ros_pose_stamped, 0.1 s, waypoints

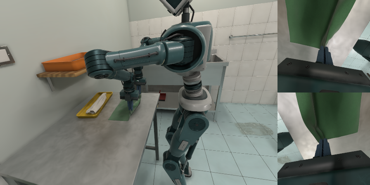R 348 -101 899, 6 1 -100, 100 4 6, 2. L 340 124 896, 6 0 -100, -100 -5 -6, 2. Base. Camera 55 773 1330, 29 -86 -42, -96 -27 -10
right_pose: {position: {x: 0.3480, y: -0.1015, z: 0.8990}, orientation: {x: 0.694, y: 0.720, z: 0.026, w: 0.018}}
right_gripper: {position: 0.0019}
left_pose: {position: {x: 0.3399, y: 0.1236, z: 0.8964}, orientation: {x: -0.723, y: 0.690, z: -0.023, w: 0.022}}
left_gripper: {position: 0.0024}
base: {forward: 0.0000, left: 0.0000, turn_left: 0.000}

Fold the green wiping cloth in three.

right_pose: {position: {x: 0.3700, y: -0.1010, z: 0.9208}, orientation: {x: 0.697, y: 0.717, z: 0.003, w: -0.003}}
right_gripper: {position: 0.0020}
left_pose: {position: {x: 0.3608, y: 0.1239, z: 0.9181}, orientation: {x: -0.720, y: 0.694, z: 0.002, w: -0.002}}
left_gripper: {position: 0.0000}
base: {forward: 0.0000, left: -0.0004, turn_left: 0.000}
